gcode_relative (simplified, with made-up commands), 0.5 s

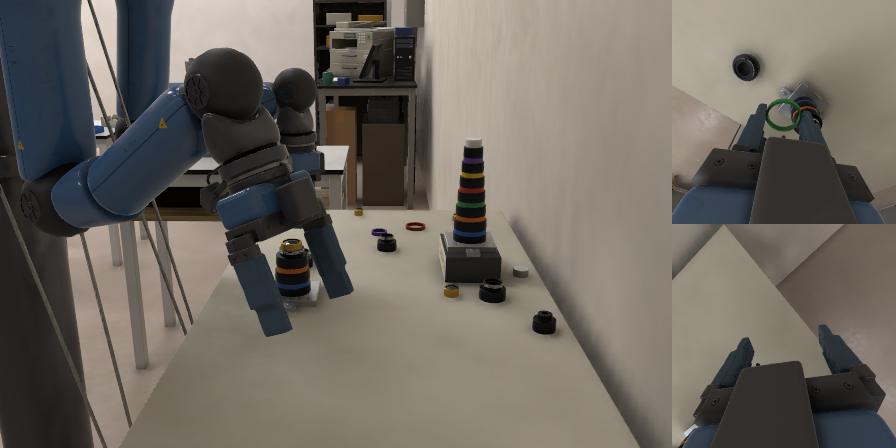R 395 -398 207, 36 -21 -91, -50 -87 0, 94. L 318 157 127, 0 1 -100, 47 -88 -1, 48. Base. Camera 468 -1015 480, -7 95 -30, 100 7 -1

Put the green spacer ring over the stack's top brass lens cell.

T2 G91 G1 X-6.5 Y-55.8 Z-4.5 A-0.1 B0.2 C8.5 S38.3
